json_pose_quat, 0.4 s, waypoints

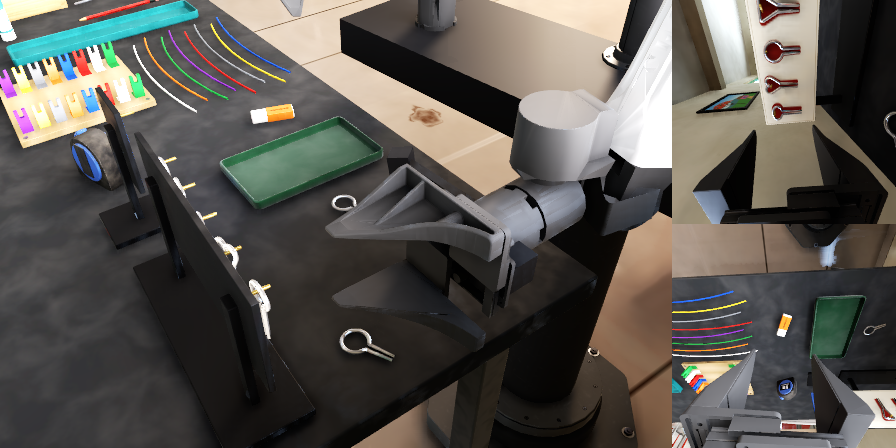R 364 -283 166, 21 -3 -98, 23 97 3, 75. L 591 120 123, 100 -7 -2, -2 -1 -100, 75. Camera 792 393 453, -44 -62 -65, -79 62 -5
{"right": {"position": [0.364, -0.283, 0.166], "rotation": [0.108, 0.119, 0.987, 0.000], "gripper": 0.075}, "left": {"position": [0.591, 0.120, 0.123], "rotation": [0.473, -0.490, 0.519, -0.517], "gripper": 0.075}}

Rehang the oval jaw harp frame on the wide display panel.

{"done": true}
